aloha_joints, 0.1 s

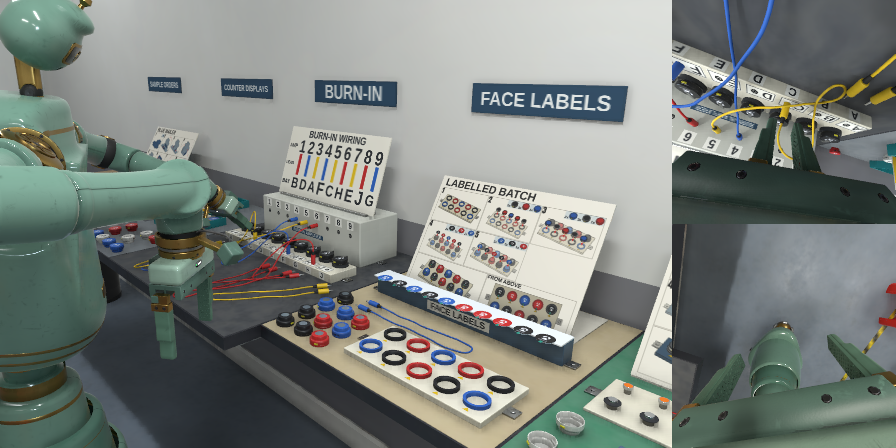R joints 60 98 -59 143 -122 98 -132, 284 -369 157, -1 0 -100, -54 -84 0, 110. L joints 51 72 -65 113 44 -70 -75, 532 423 81, 66 24 -71, -43 90 -10, 21. Torso joints 305. Base. Camera 227 -1131 528, 34 90 -28, 93 -36 -1
[0.895, 1.262, -1.132, 1.975, 0.764, -1.225, -1.307, 0.19, 1.044, 1.717, -1.023, 2.488, -2.127, 1.714, -2.300, 1.00, 0.305, 0.000, 0.000, 0.000]

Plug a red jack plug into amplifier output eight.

[0.922, 1.271, -1.041, 2.061, 0.930, -1.378, -0.942, 0.05, 1.044, 1.716, -1.023, 2.486, -2.127, 1.714, -2.301, 1.00, 0.305, 0.000, 0.000, 0.000]
